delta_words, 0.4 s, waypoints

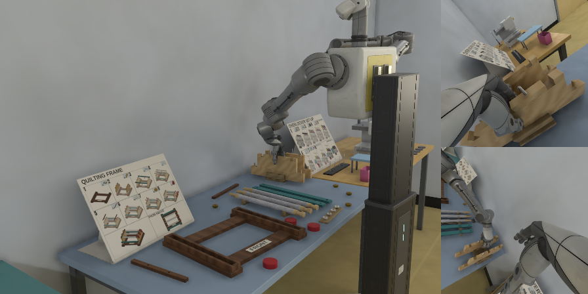R 533 206 2447, 0 100 0, -100 0 9, 104, tips 9 -10 133, 25 112 135, 6 113 135, -11 113 131. L 306 627 2362, 0 100 0, -60 0 -80, 32, tips 15 -26 134, 25 -75 136, 6 -74 136, -11 -76 131. Base. Camera 739, -1 22 98, 100 3 0

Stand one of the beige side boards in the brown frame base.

R right 0 tipaway 0t500500500i500500500m500500500r500500500 L up 1 near 2 close 2t500499500i500502500m500502500r500502500 B500500500
